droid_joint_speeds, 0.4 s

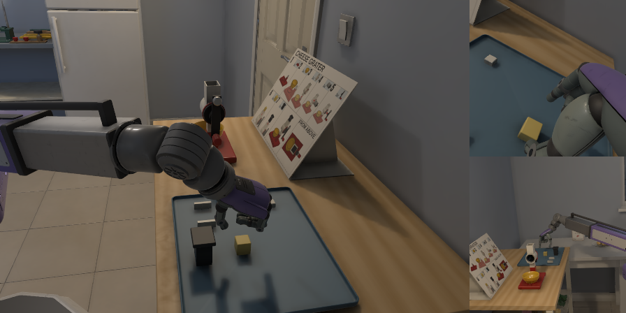R joints 51 100 197 32 -77 -32, 597 -479 79, 6 25 -97, 97 -25 0, 35, tips 15 10 122, 15 85 123, 6 36 87, -9 32 78, -18 32 70. Torso joints 499. Base. Camera 324 -971 509, 40 79 -46, 90 -44 3

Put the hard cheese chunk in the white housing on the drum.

[-0.01, -0.12, -0.009, 0.01, 0.09, -0.05, 0.83, 0.000, 0.029, 0.000, 0.000, -0.037, 0.000, 0.000, 0.000, 0.000, 0.000, 0.000, 0.000, 0.000, 0.000, 0.000, 0.000, 0.000, 0.000, 0.000]
